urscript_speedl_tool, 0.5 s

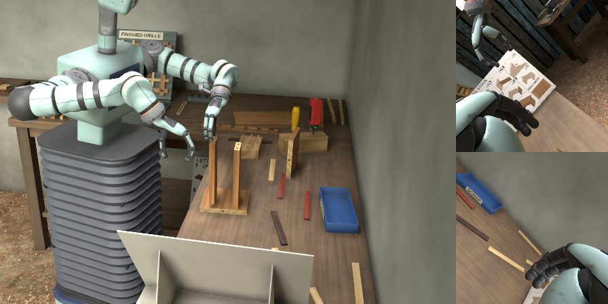R -125 570 1241, 0 100 0, 99 0 -15, 45, tips 13 10 104, 18 68 106, 4 68 105. L -42 617 1498, -3 99 -12, 23 12 97, 44, tips 13 -11 105, 18 -68 105, 3 -68 105. Base. Camera 893, 1 41 91, 100 -2 0

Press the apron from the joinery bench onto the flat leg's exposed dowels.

speedl(in_tool([0.000, 0.000, 0.000, 0.00, 0.00, 0.00]), a=5) # right
rq_move(114) # right
set_thumb([0.000, 0.000, 0.000]) # right
set_index([0.000, 0.000, 0.000]) # right
set_middle([0.000, 0.000, 0.000]) # right
speedl(in_tool([0.000, 0.010, 0.045, 0.00, 0.00, 0.00]), a=5) # left
rq_move(115) # left
set_thumb([0.000, 0.000, 0.000]) # left
set_index([0.000, 0.000, 0.000]) # left
set_middle([0.000, 0.000, 0.000]) # left
set_base([0.000, 0.000, 0.000])
